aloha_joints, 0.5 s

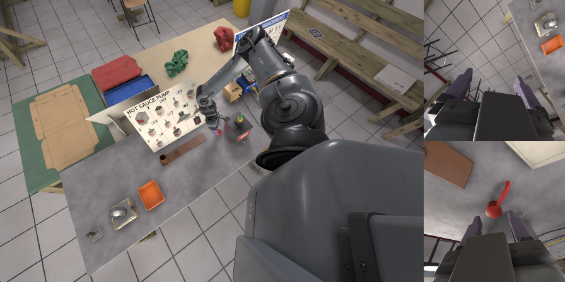R joints 55 77 -105 93 -54 -6 106, 224 -514 886, -25 1 -97, -2 -100 0, 60. L joints -28 130 30 117 -69 28 142, 423 358 1284, 0 0 -100, 0 -100 0, 94. Torso joints 766. Base. Head -79 66. Camera 171 -59 1716, 8 -40 -91, -98 -19 0
[-0.495, 2.265, 0.522, 2.037, -1.201, 0.488, 2.479, 1.00, 0.952, 1.347, -1.838, 1.628, -0.947, -0.106, 1.842, 0.64, 0.766, 0.000, 0.000, 0.000, -1.381, 1.147]

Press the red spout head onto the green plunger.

[-0.494, 2.265, 0.523, 2.036, -1.202, 0.491, 2.478, 1.00, 0.963, 1.296, -1.931, 1.576, -0.864, -0.091, 1.848, 0.64, 0.765, 0.000, 0.000, 0.000, -1.381, 1.147]
